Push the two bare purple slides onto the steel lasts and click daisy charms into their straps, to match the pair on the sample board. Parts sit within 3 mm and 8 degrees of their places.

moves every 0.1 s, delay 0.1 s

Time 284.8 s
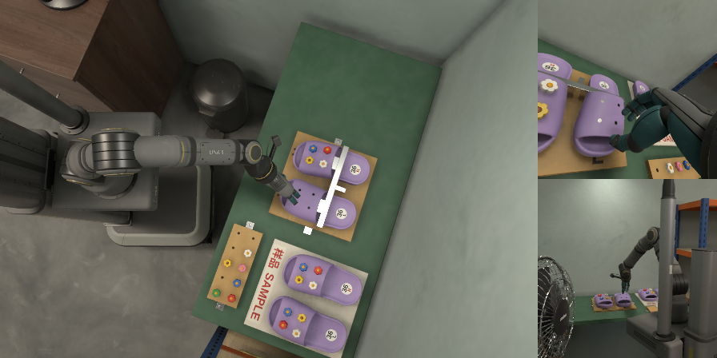C581 R512776286520598502560490421035t513515604i518563605m503563605e425683293

R466504446501523506500
R466508447501523506500
R467512448501523507500
R468518451501523507500
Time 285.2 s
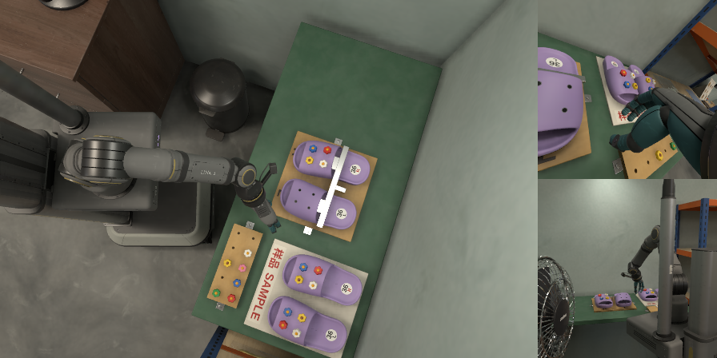C581 R500777267513599500537495407035t513515604i518563605m503563605e422682289

R469524454501523507500
R471530458501522506500
R475533463501520505500
R480530470501516504500
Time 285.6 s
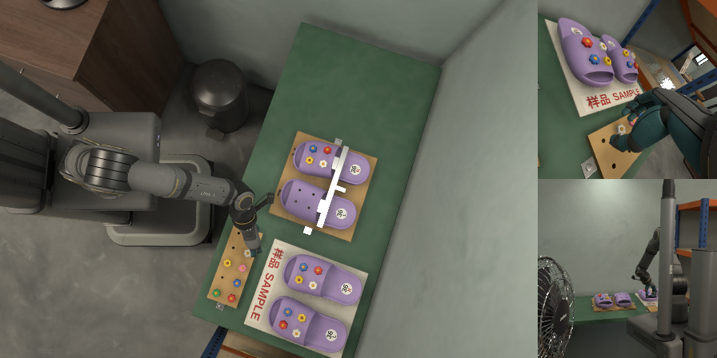C581 R489785251505600499511499401035t513515604i518563605m503563605e424684284

R485523479501512503500
R491513488500507502500
hold
hold
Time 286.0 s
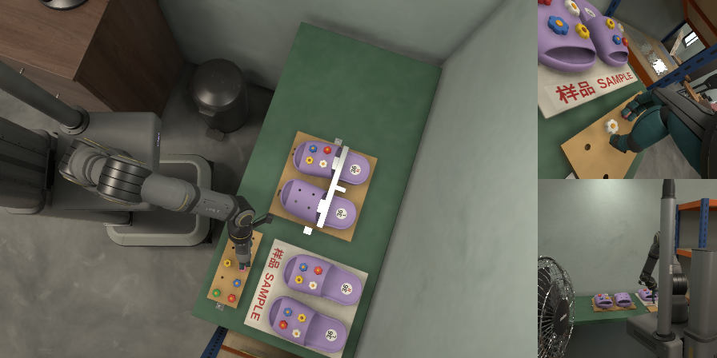C581 R483793243501600500495500400035t513515604i518563605m503563605e428689280

hold
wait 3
R500500501
hold
hold
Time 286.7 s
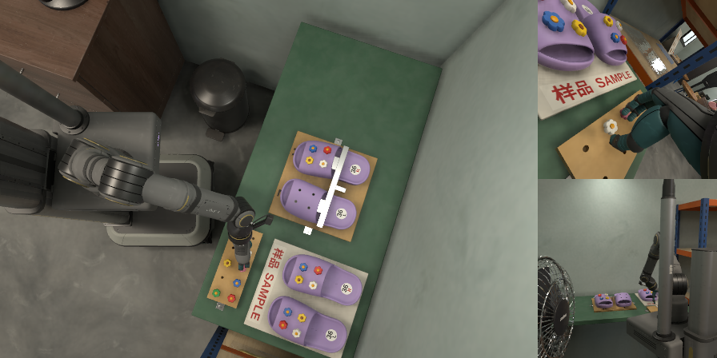C581 R482794242500600500494500400035t513515604i518563605m503563605e429689280

hold
R502506499
R503512498
R504517497501500500500e509512492
R504517497
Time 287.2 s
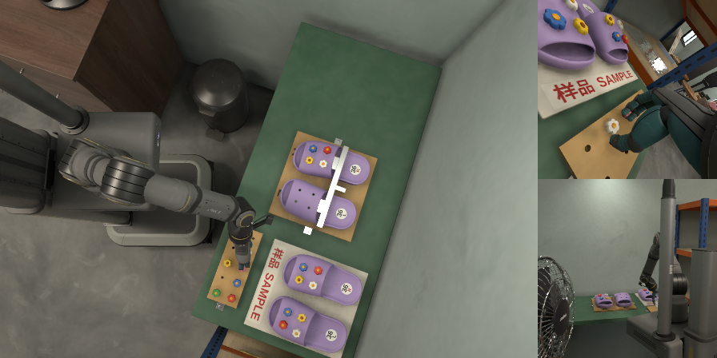C581 R483795242500600499494499400035t513515604i518563605m503563605e430691280

R504512498
R502506499
R501501500500500500500
hold
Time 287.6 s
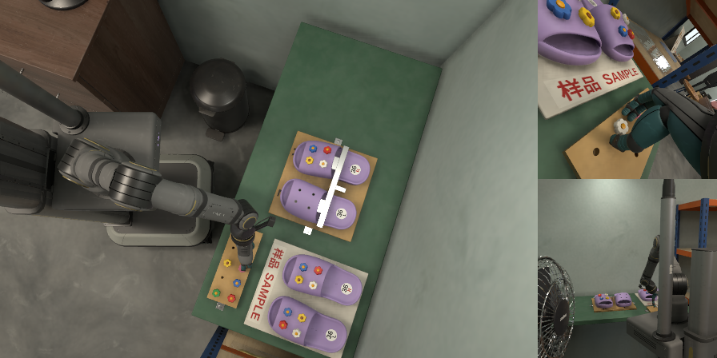C581 R484800242500600500494500400035t513515604i518563605m503563605e432694278

Ri499500501m501501501
hold
Rt500504500i500496500m500496500
Ri500494500m500495500
Rm500495500
R500501500t500504500i500495500m500495500
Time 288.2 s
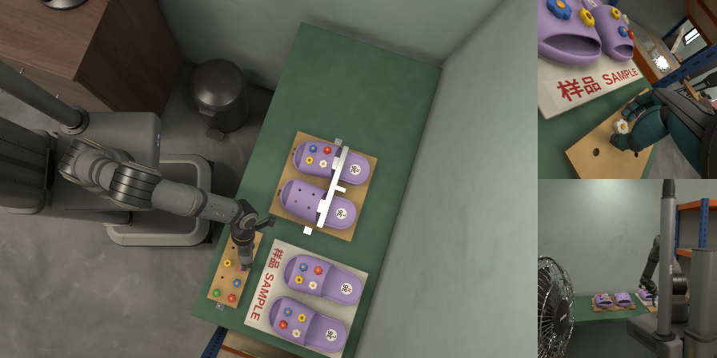C581 R484800242500600500494500400030t513517604i518561605m503560605e432694278

Ri500494500m500495500
Rt500503501i500494500m500495500
Rt500503501i500493500m500495500
Rt500504500i500492499m500495500
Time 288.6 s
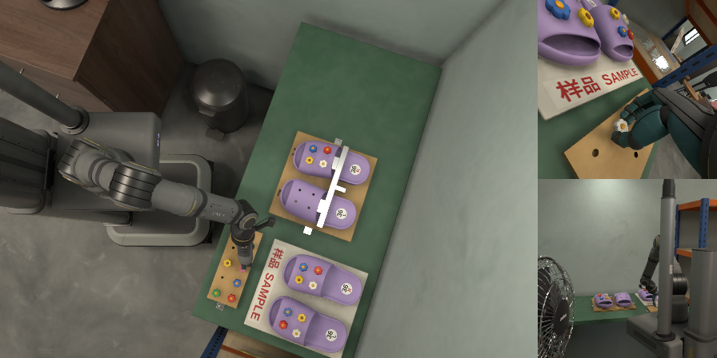C581 R484799241500600500494500400022t513521604i518557606m504555605e432694278

Rt500501500i500492500m500499500
Rt500503499i500496499m500499499
Rt500507499i499496499m500498499
Rt501513497i499494497m500496498
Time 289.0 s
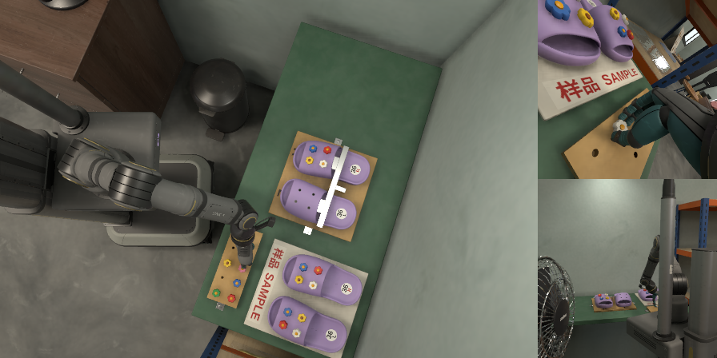C581 R484799241500600500494500400019t513521605i518552607m503553606e432694278

Rt501515496i499492497
Rt501513496m500495498
R500496501
R500487501t501512497
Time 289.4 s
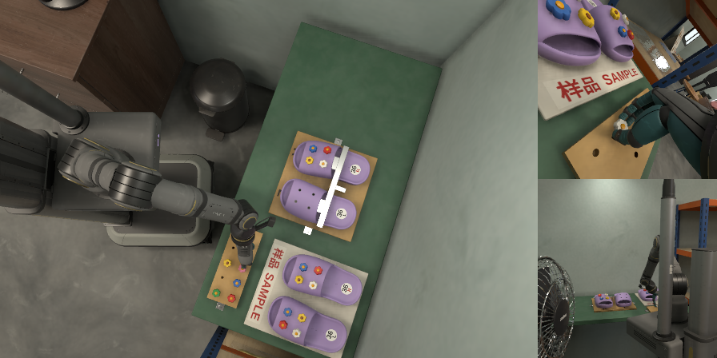C581 R484800241500600500494500400017t513523605i518552606m503553605e432694278

R502477501500499500500
R505471503500496499500
R510470508500491497500
R516470514500486495500
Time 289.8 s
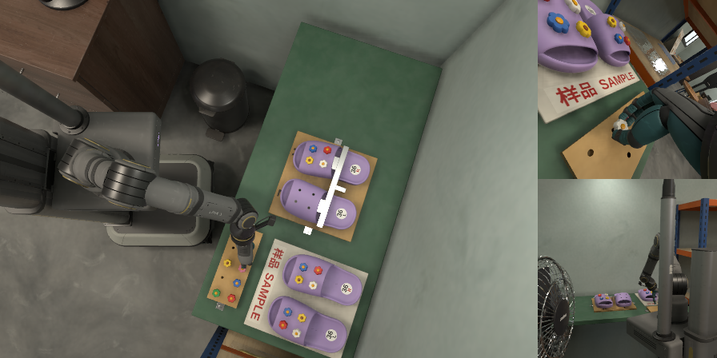C581 R485794242501600500495500400017t513523605i518552606m503553605e429690279

R521470518499482494500
R525471520499480493500
R527474521499479493500
R528478523499479493500
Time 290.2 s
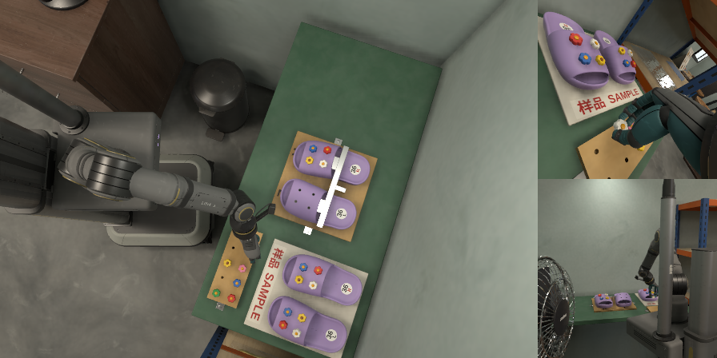C581 R491783247507600500514499401017t513523605i518552606m503553605e424685283

R529483524499478493500
R532487525499478493500
R533491526499479492500
R534494527499479492500
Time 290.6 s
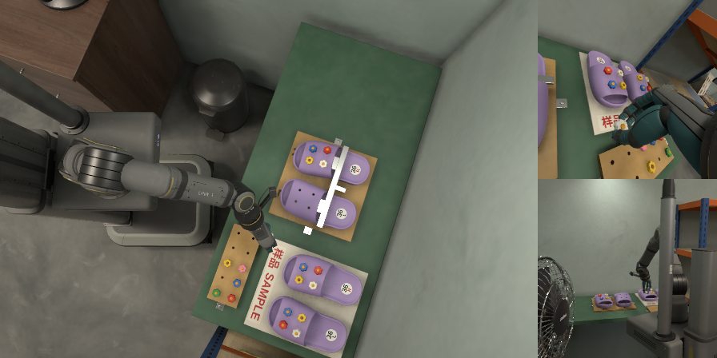C581 R501777255515599502539496408017t513523605i518552606m503553605e421682285

R534497527499479492500
R534500527500479493500e510507499
R533501526500479493500e511509498
R531503525500480493500e512510497
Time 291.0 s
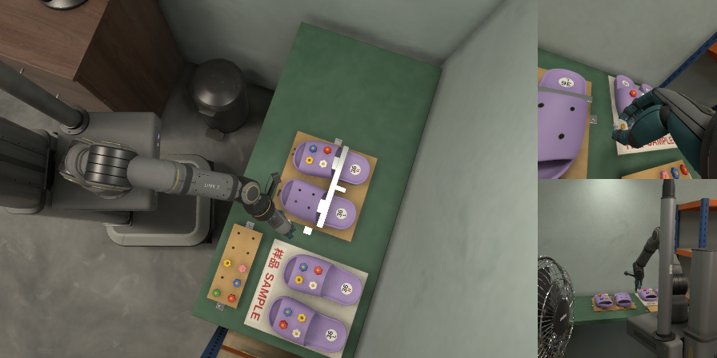C581 R513775265523597505560490420017t513523605i518552606m503553605e424684286

R527503522499483493500
R521503517500487495500
R514502511500491497500
R508500505500495498500
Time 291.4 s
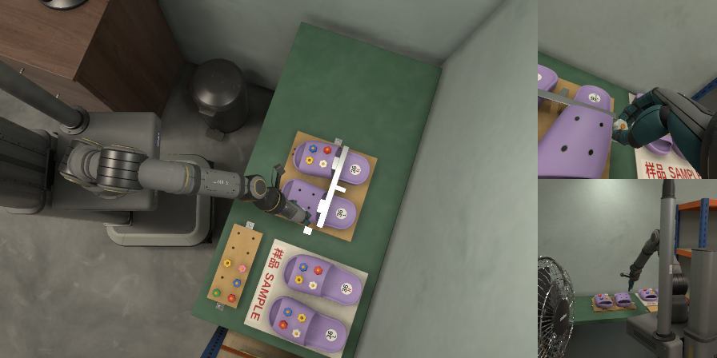C581 R523777273528595510574485435017t513523605i518552606m503553605e428687285

hold
Rt500512497
hold
hold
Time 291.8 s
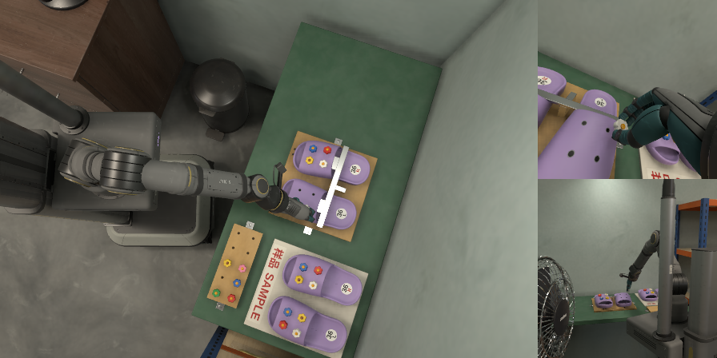C581 R525777274529595511577484438017t513523605i518552606m503553605e429688285

R504507501
R507514502500501499500
R508517503
R507514502
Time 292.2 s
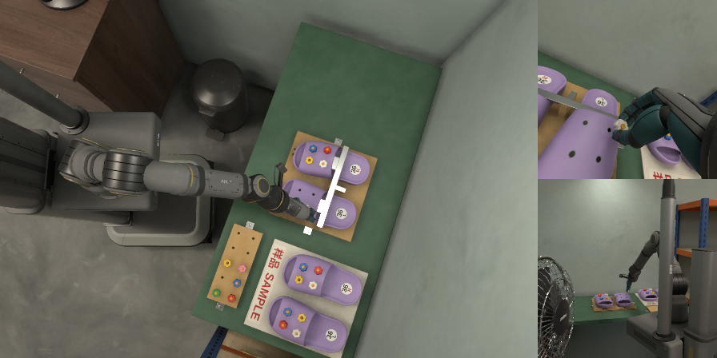C581 R526779275529595511576483438017t512523605i518552606m503553605e430689284

R505511502
R503508501
R502505500
hold
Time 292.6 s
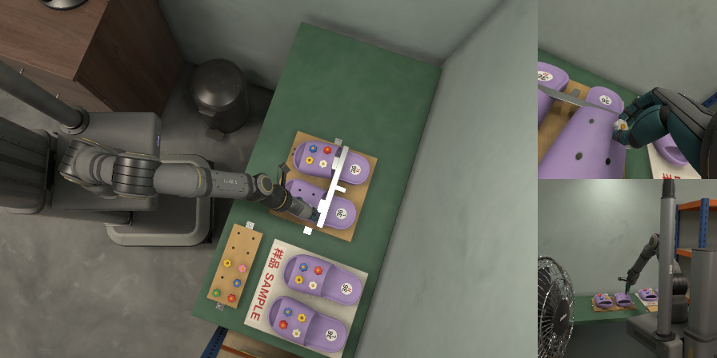C581 R528783275530595511576483437017t512523605i518552606m503553605e433693283

hold
hold
hold
R501504500t500515496i500490497
R503509501t501523492i499485494m501492497
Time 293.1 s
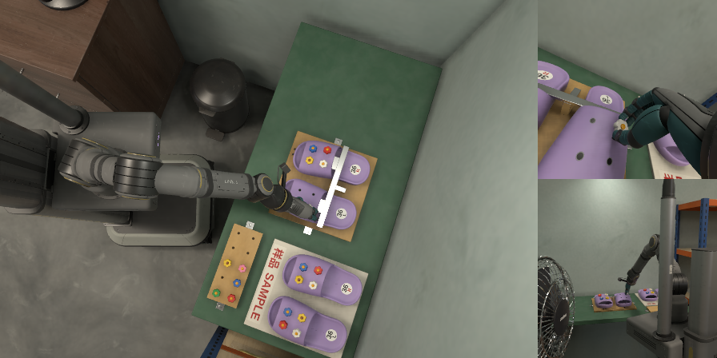C581 R528784275530595511576483437017t512523605i518552606m503552605e433693283

R504511501t502525491i499484494
R504513501t502526490
R504514501i499485494
R505515501t503525491m500492497
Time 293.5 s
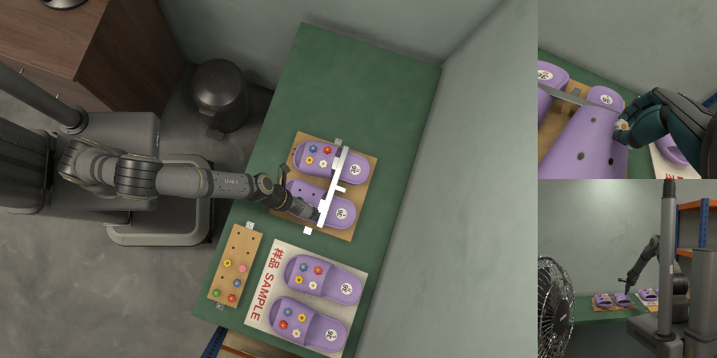C581 R529784276531595510576482437015t512523604i518551605m503552605e434694283

R505515501
hold
hold
hold
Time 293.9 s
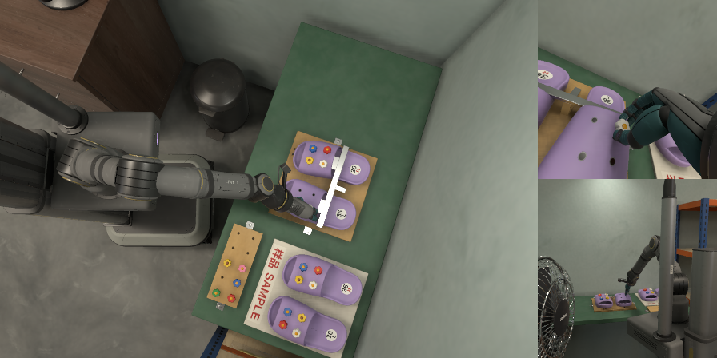C581 R529785275531595510576482437015t512523604i517551605m503551604e435695283

R502510501t502513497i500492498m501496499
R502507500t500501500i500500501m500500501
R500503500t500499500i500501500m500501500
R499499499t500498500i500501500m500502500
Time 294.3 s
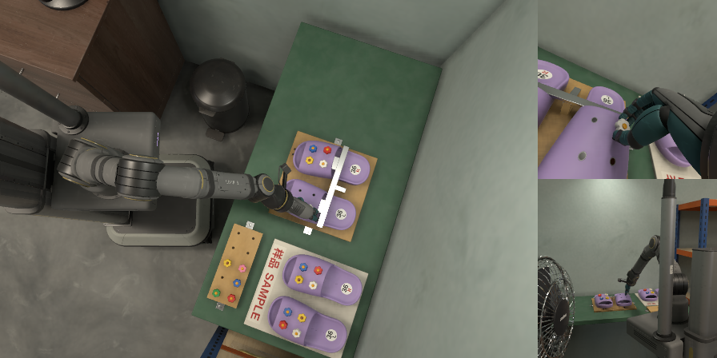C581 R529785275531595511576482437017t512522604i517552606m503552605e435695283

R499496499t500498500i500502499m500502499
R498493499t500497500i500502500m500502500
R496486498t500492500i500511499m500509500
R491479496500501501500t501492500i500510500
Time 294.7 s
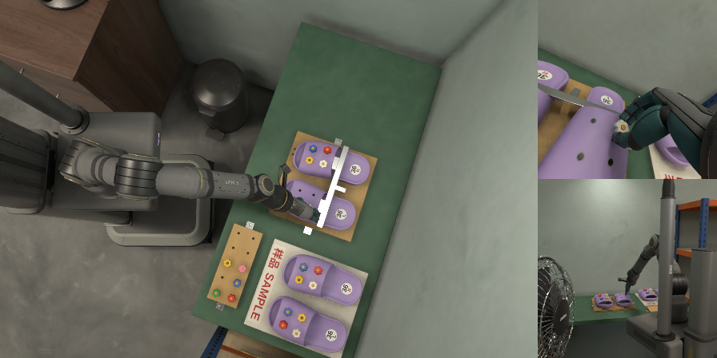C581 R529784275530595511576483437022t512519604i517554606m503555605e434693283

R481475489500504502500t501495500
R469476481500507504500t501500500m501503500
R459484473500511506500
R452492467500514507500t500502500i501500500
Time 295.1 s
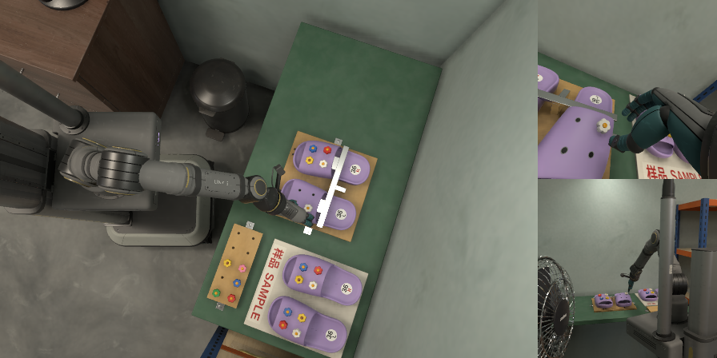C581 R521776271528595509573485433036t513514604i517563605m503563605e428687285

R449498464500516508500
R448501464500517508500
R447504463500518509500
R448506464500517509500
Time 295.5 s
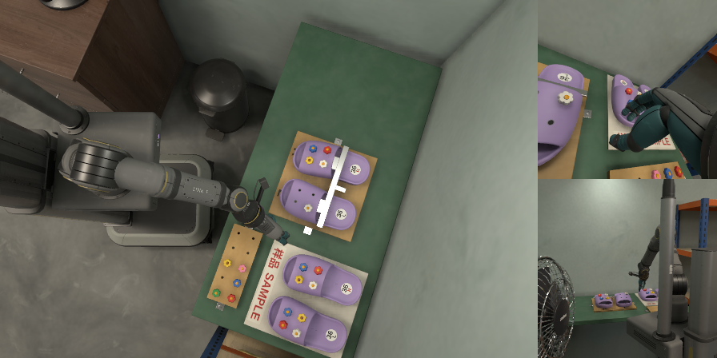C581 R504774259522598505560490421035t513515604i518563605m504563605e419681286

R448511464500517509500
R449516465500517509500
R451523467500518509500
R454528469500518509500
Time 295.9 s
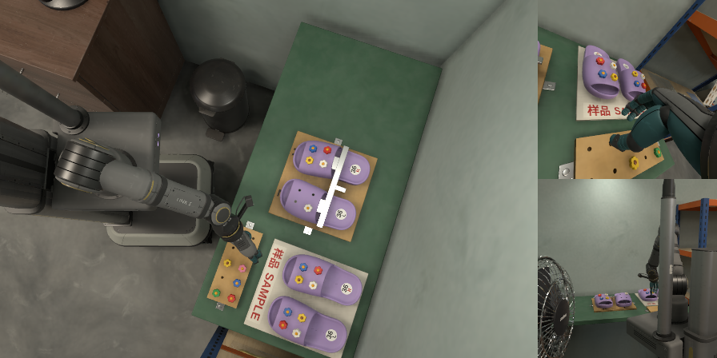C581 R486778247512599501544496410035t513515604i518563605m504563605e414678285

R458532472500517508500
R463533476500515508500
R471528481500512506500
R479522487500509505500
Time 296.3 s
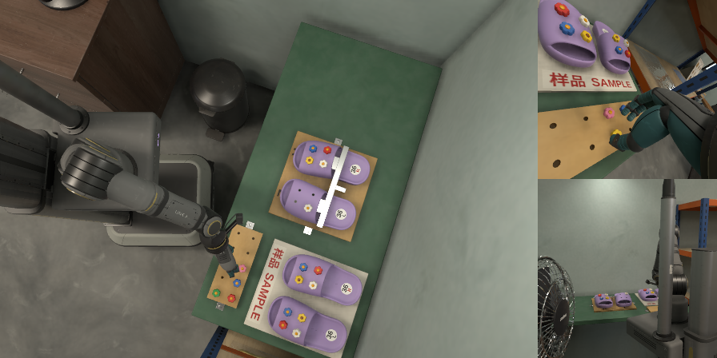C581 R471789238503600500526499403035t513515604i518563605m504563605e416680282

R488513492
hold
hold
hold
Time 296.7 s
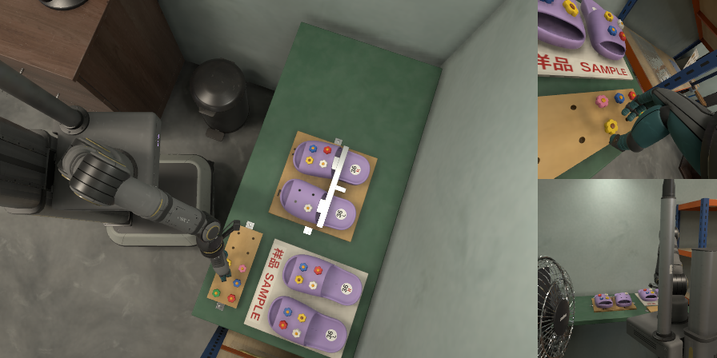C581 R467794235500600500520500402035t513515604i518563605m504563605e419682280

hold
R502506499500499500500
R504513499
R505518498500498500500
R505517498
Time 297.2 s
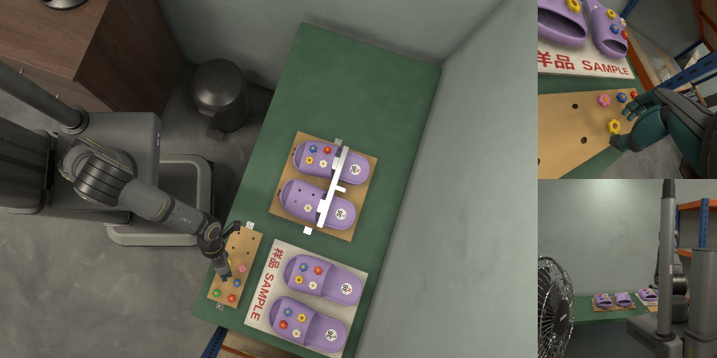C581 R468796235500600500521500402035t513515604i518563605m504563605e420683279

R503512499500498500500
hold
hold
hold
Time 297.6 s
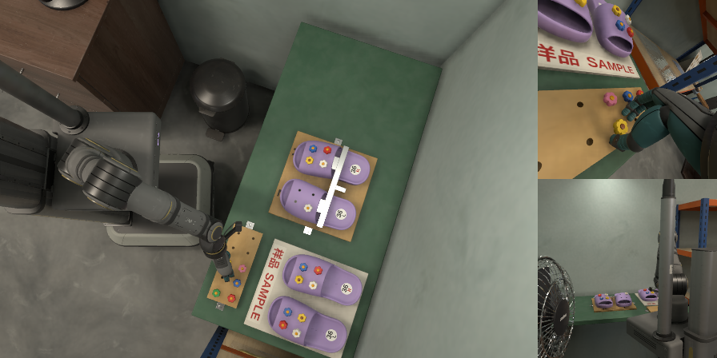C581 R469800234500600500523500403035t513515604i518563605m504563605e424686278

R501502501500500500500t500502500i500497500m500498500
Rt500505500i500495500m500496500
hold
Ri500495500m500496500
Rt500505500i500495500m500496500
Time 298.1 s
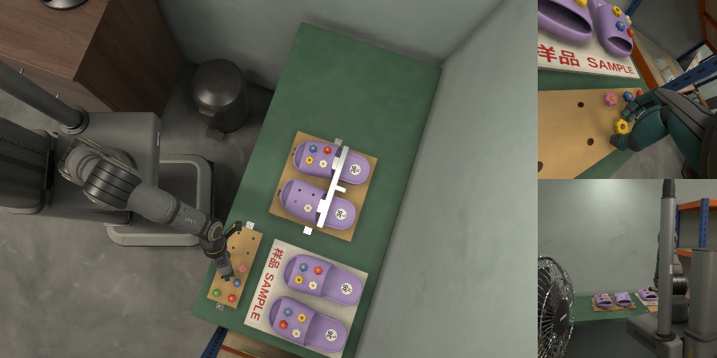C581 R469800234500600500523500403031t512517604i518560605m504560605e424686278

Ri500495500m500496500
Rt500505500i500494500m500496501
R500502500t500505500i500493500m500496501
Rt500505500i500493499m500495500
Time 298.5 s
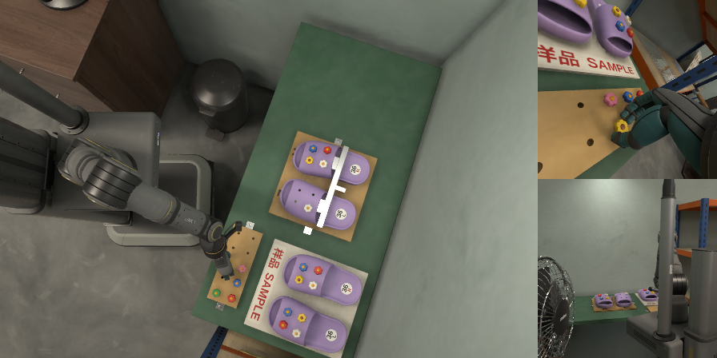C581 R469800234500600500523499403024t512520605i518557606m504556605e424686278

Rt501500500i500492499m500494500
Ri500492499m500499499
Rt500504499i500498499m500498499
Rt500510498i499497499m500498499
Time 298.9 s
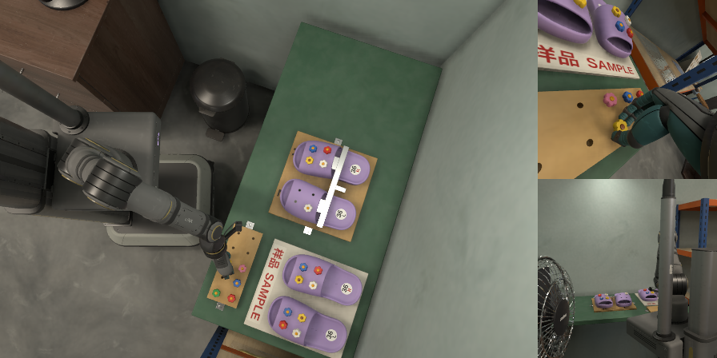C581 R469799234500600500523499403019t513521605i518552606m504552606e424686278

Rt501514497i499495498m500497499
R500500500i499493498m500496499
R500492500t501513497
R501482501m500495498
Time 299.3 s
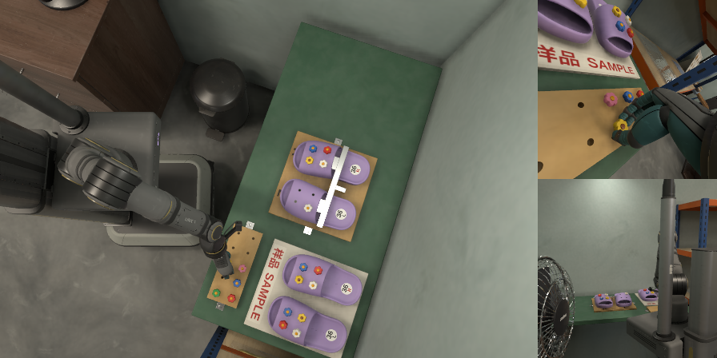C581 R469800234500600500523500403017t513523605i518552606m504553606e424686278

R506471505499498500500
R511465510498495500500
R521462519496491500500
R530461527494488499500
